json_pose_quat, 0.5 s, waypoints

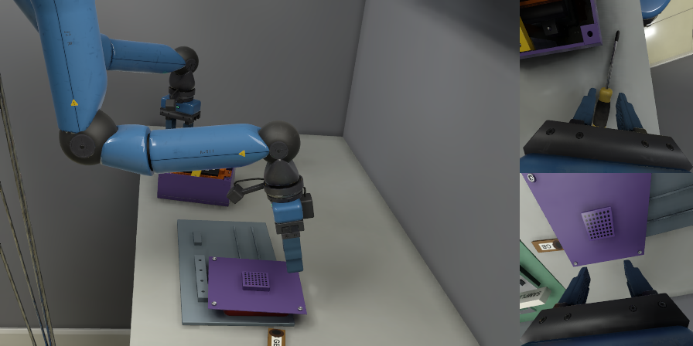R 411 -477 102, 19 -14 -97, 58 81 0, 62. L 592 186 49, 0 0 -100, -49 87 0, 38. Base. Camera -377 -1256 735, 61 69 -40, 78 -62 11
{"right": {"position": [0.411, -0.477, 0.102], "rotation": [0.113, 0.303, 0.946, -0.036], "gripper": 0.062}, "left": {"position": [0.592, 0.186, 0.049], "rotation": [0.001, -0.251, 0.968, 0.002], "gripper": 0.038}, "base": [0.000, 0.000, 0.000]}

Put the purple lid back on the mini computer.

{"right": {"position": [0.364, -0.443, 0.072], "rotation": [0.117, 0.298, 0.947, -0.035]}}
